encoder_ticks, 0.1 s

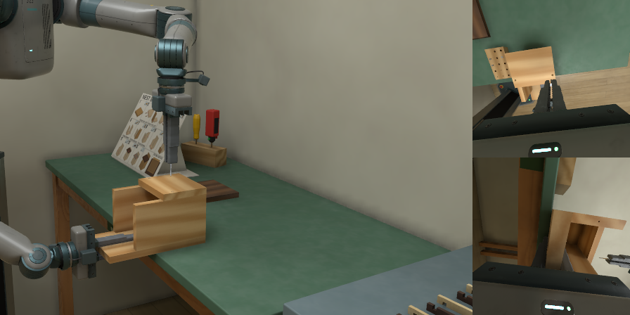R joints -19 15 -4 79 141 -46 133, 448 -196 9, 80 60 0, 0 0 100, 18. L joints 84 -11 -100 74 87 -81 124, 541 -203 245, -1 1 -100, 62 -79 -1, 6. Torso joints 880. Base. Camera 812 -1563 599, -8 97 -25, 100 9 3
1833,2217,1997,2942,3653,1529,3565,18,3001,1924,915,2889,3033,1132,3457,6,880,0,0,2048

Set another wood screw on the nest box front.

1835,2212,2003,2933,3659,1512,3556,0,2977,1915,898,2866,3012,1154,3446,0,881,0,0,2048
